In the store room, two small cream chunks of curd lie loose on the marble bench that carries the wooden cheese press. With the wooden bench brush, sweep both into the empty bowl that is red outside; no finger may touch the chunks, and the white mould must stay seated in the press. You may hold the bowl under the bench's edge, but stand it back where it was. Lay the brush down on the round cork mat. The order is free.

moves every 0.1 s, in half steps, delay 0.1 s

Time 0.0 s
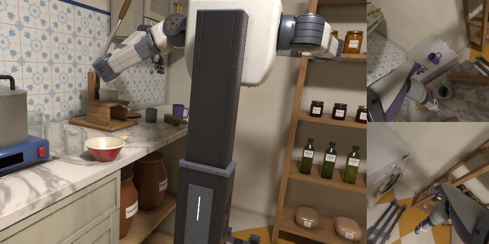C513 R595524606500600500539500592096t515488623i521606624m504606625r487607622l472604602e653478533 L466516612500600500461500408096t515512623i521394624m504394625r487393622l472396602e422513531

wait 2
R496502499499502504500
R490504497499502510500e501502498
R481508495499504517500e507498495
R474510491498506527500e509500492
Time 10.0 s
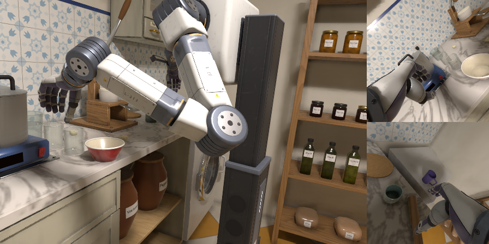C513 R480541608500600500505500600096t515488623i521606624m504606625r487607622l472604602e552488616 L428541414472594521571535439036t515479624i521428626m504428625r488427622l473425610e532539391

B500500553
B500500547
B500500542
B500500536
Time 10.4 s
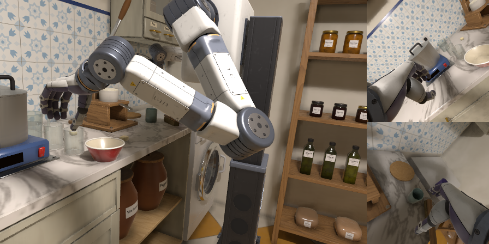C513 R460541597500600500490500600096t515488623i521606624m504606625r487607622l472604602e531488616 L438541398469594517579535450036t515479624i521428626m504428625r488427622l473425610e544539391

B500500530
B500500523
B500500516
B500500510
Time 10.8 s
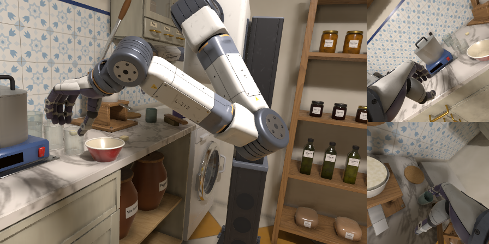C513 R451541590500600500482500598096t515488623i521606624m504606625r487607622l472604602e521488615 L445541390468594514583535457036t515479624i521428626m504428625r488427622l473425610e550539391

hold
hold
hold
hold
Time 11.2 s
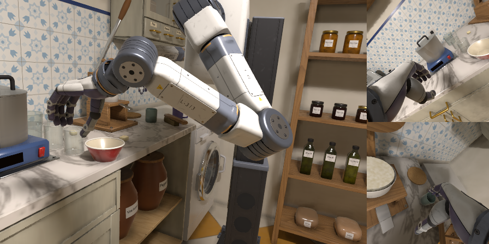C513 R449541589500600500481500598096t515488623i521606624m504606625r487607622l472604602e520488615 L446541389468594513584535458036t515479624i521428626m504428625r488427622l473425610e550539391

L498504499500498497500
L496508499498498496500
L493512499498496493500
L491516498496494489500e495492481
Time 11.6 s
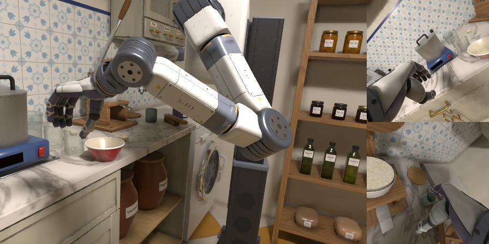C513 R449541589500600500481500598096t515488623i521606624m504606625r487607622l472604602e520488615 L445542389470595512585532459036t515479624i521428626m504428625r488427622l473425610e549539390

L488520498496492486500e495488472
L485524496493488484500e493488468
L484528494490486484500e489488467
L482530493490484484500e487486463
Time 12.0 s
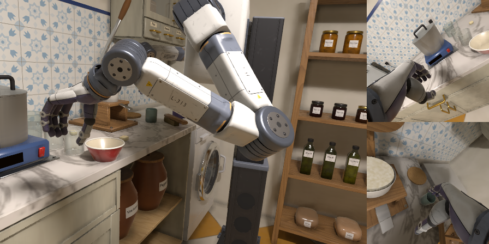C513 R449541589500600500481500598096t515488623i521606624m504606625r487607622l472604602e520488615 L443548388481598505591520465036t515479624i521428626m504428625r488427622l473425610e548537384

L482530493487482484500e484484460
L481530492484482484500e482480456
L478530492482480487500e479476454
L476530491481478492500e477474452
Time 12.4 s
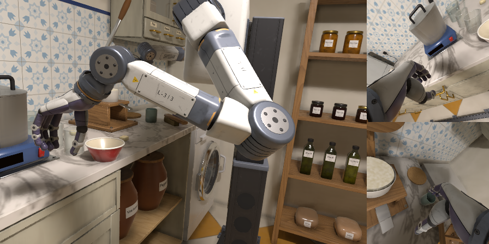C513 R449541589500600500481500598096t515488623i521606624m504606625r487607622l472604602e520488615 L439554386492599493597506476036t515479624i521428626m504428625r488427622l473425610e544532374

L475526489478478498500e476472451
L474522491476480501500e472468450
L474518494475482505500e469464450
L473514498477484512500e466462450
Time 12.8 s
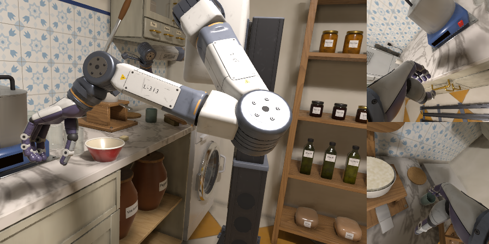C513 R449541589500600500481500598096t515488623i521606624m504606625r487607622l472604602e520488615 L434559383494597476599503490036t515479624i521428626m504428625r488427622l473425610e537526364

L473510501477486518500e465462452
L472504508478492523500e460458454
L473498517481498529500e461456457
L477496525486502530500e458456460
